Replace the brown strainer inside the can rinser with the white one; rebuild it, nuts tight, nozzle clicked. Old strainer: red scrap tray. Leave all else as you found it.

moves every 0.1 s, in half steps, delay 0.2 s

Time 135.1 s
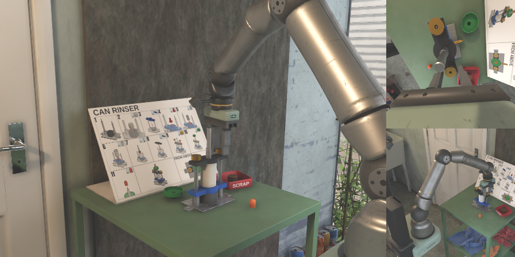C512 R519575532500600500437500578036e551475457

R500498500500392500500
R500500500500392500500
R499500502500392500500
R500500500500392500500
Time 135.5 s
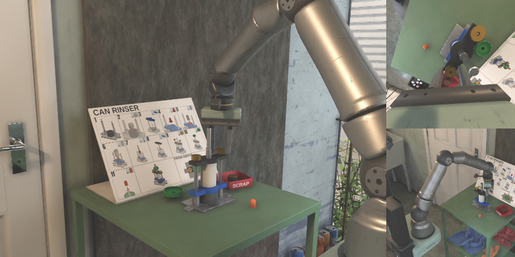C512 R520575532500600500400500506036e556475460

R500500500500392500500
R500500500500392500500
R500500500500392500500
R500500500500392500500
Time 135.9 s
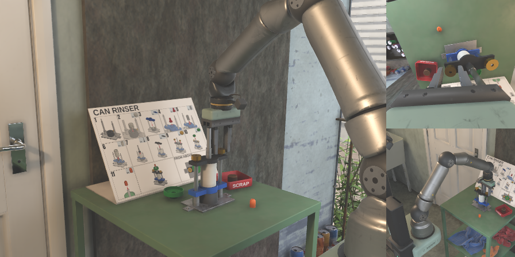C512 R519575532500600500428500431036e561475463

R500500500500392500500
R500498500500392500500
R500498500500392500500
R500500500500392500500
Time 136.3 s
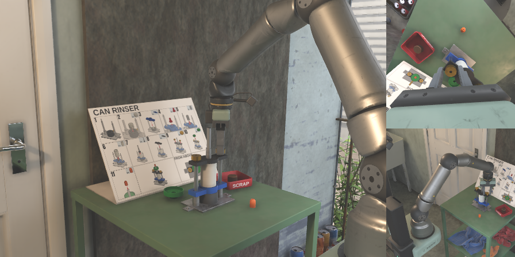C512 R519575532500600500513500401036e567475467

R500500500500392500500
R500500500500392500500
R500500500500392500500
R500500500500392500500
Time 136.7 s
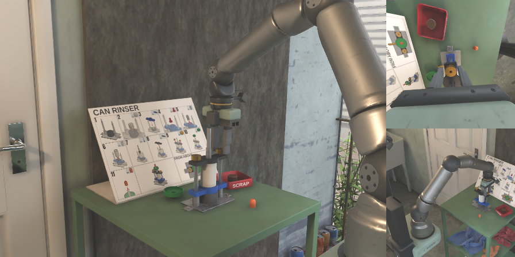C512 R519575532500600500582500443036e572477470

R500500500500392500500
R500500500499394502500
R500500500499394502500e534514525
R500500500500418500500
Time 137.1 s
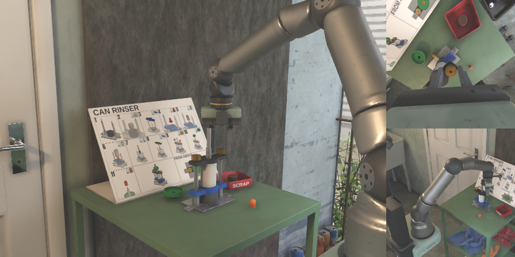C512 R519575532500600500597500523036e578478474

R499500502500462500500e517510513
hold
R500500500
R500500500500500500500
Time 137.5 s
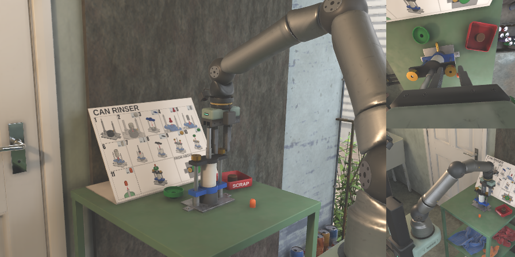C512 R519574532500600500576500565036e582480477

hold
hold
R500500500500500500464
hold
hold
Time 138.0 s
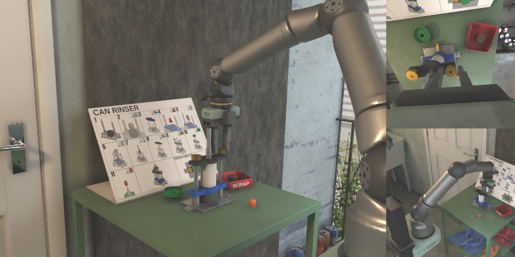C512 R519574532500600500576500565036e582481477

hold
R500500500500526500500
R500500500500568500500
R500500500500598500500
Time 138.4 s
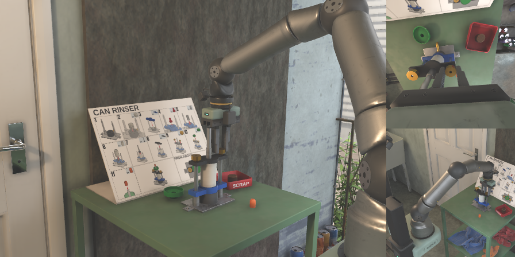C512 R519574532500600500578500563027e582481477

R500500500500606500500
R500500500500608500500
R498500499500608500500
R498500499500608500500
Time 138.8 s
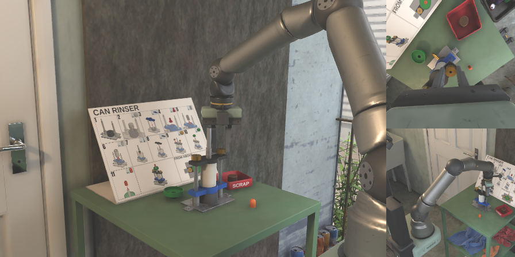C512 R520574532500600500600500495027e577478473

R498500499500608500500
R498500499500608500500
R498500499500608500500
R498500499500608500500
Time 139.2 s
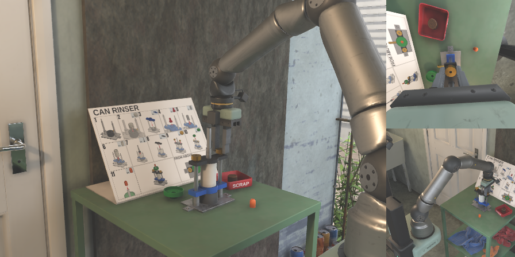C512 R520574532500600500555500416027e571476469

R496500501500608500500
R496500501500608500500
R496500501500608500500
R498500501500608500500
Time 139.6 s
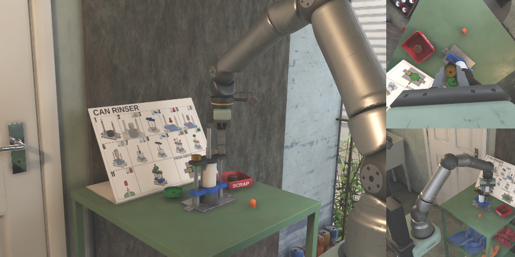C512 R520574532500600500485500401027e567475466

R497500503500608500500
R497500503500608500500
R497500503500608500500
R497500503502608501500
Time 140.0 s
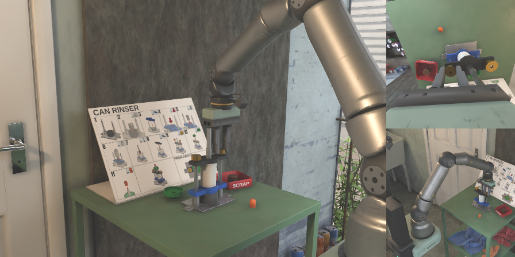C512 R520574531500600500412500453027e560475462

R499500504502608501500
R499500504502608501500
R499500504500608500500
R499500504500608500500
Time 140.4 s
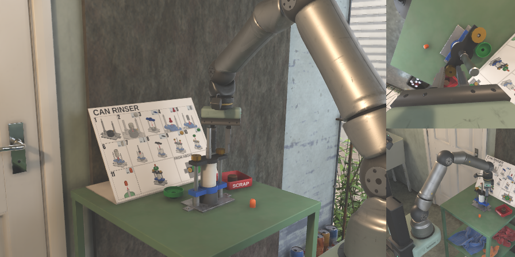C512 R519575531500600500406500534027e555475459

R499500504501608498500
R501500502501608498500
R501500502500608500500
R501500502500608500500
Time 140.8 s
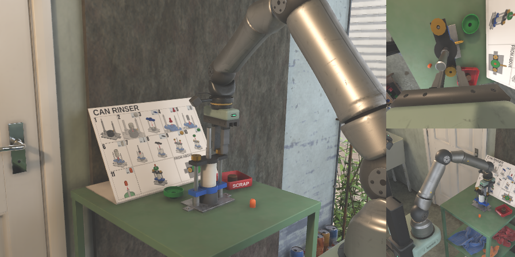C512 R519575532500600500462500592027e550476457

R501500502501608498500
R502500501501608498500e478506489
R502500501500608500500
R502500501500608500500
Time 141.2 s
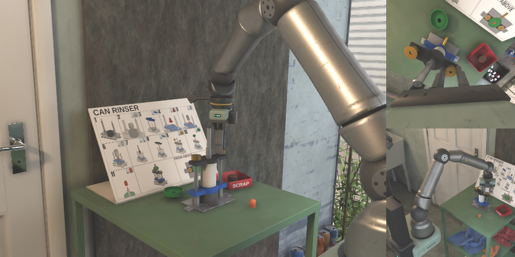C512 R519575532500600500543500590027e545477454

R500500500500606500500
R500500500500582500500e469512487
R500500500500538500500
R500500500500510500500
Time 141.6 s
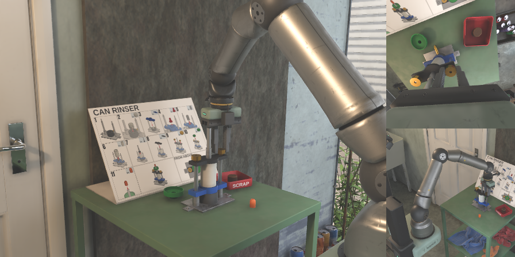C512 R519575532500600500591500542027e540478452

hold
hold
R500500500500500500510
R500500500500500500509
hold
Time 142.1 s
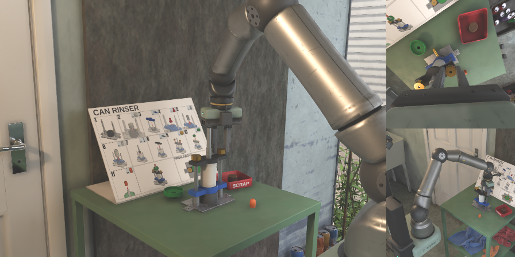C512 R519575532500600500594500533027e538479451

hold
R500500500500486500500
R500500500500462500500
R500500500500434500500
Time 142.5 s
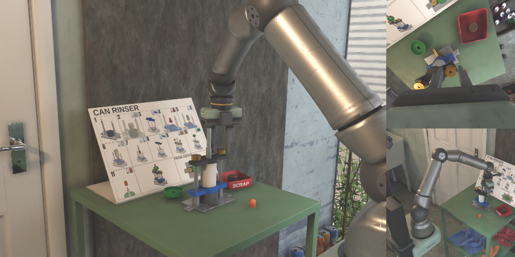C512 R519575532500600500594500533036e538479451

R500500500500410500500
R500500500500396500500
R500500500500392500500
R500500500500392500500
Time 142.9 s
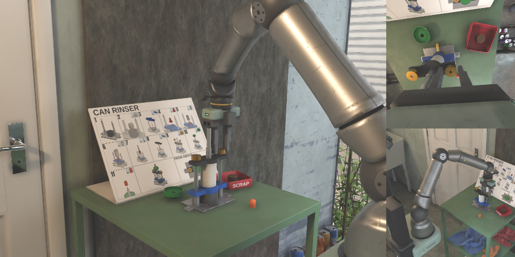C512 R519575532500600500561500579036e543477453

R500500500500392500500
R500500500500392500500
R500500500500392500500
R500500500500392500500
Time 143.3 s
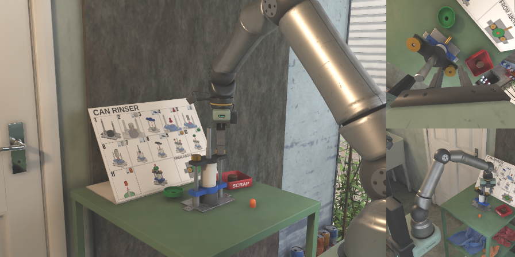C512 R519575532500600500493500600036e547476456

R500500500500392500500
R501500498500392500500
R500500500500392500500
R500500500500392500500
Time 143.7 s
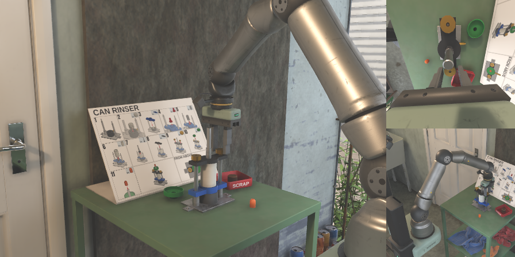C512 R519575532500600500421500562036e553475458

R500500500500392500500
R500500500500392500500
R500500500500392500500
R500500500500392500500
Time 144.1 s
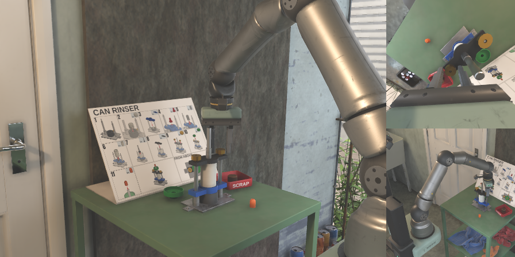C512 R519575532500600500401500483036e558474461

R500500500500392500500
R500500500500392500500
R500500500500392500500
R500500500500392500500
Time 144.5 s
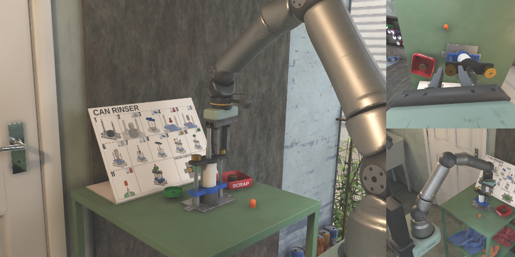C512 R519575532500600500446500416036e563474464

R500500500500394500500
R500500500500392500500
R500500500500392500500
R500500500500392500500
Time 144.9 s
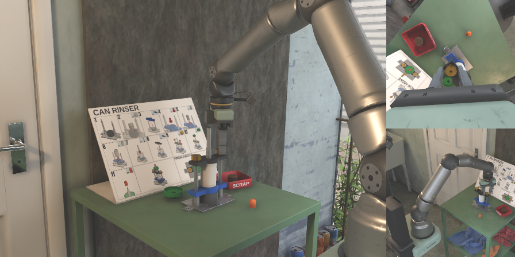C512 R519575532500600500525500403036e567475467

R500500500500392500500
R500500500500404500500
R500500500500424500500
R500500500500450500500
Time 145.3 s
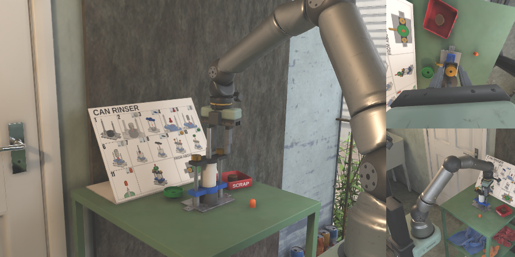C512 R519575532500600500593500462036e573477471

hold
R500500500500496500500
hold
hold
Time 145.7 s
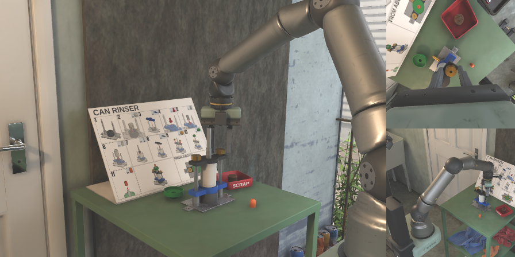C512 R519575532500600500600500492036e575477472

R500500500500502500464
hold
hold
hold
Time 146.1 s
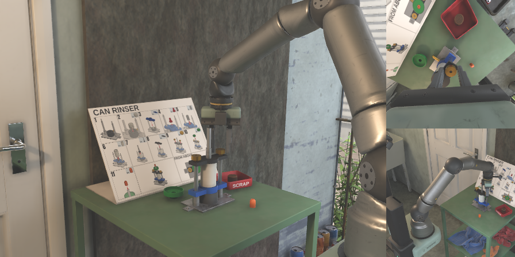C512 R520575532500600500600500492026e575477472

R498500499500516500500
R498500499500544500500
R498500499500574500500
R498500499502596501500
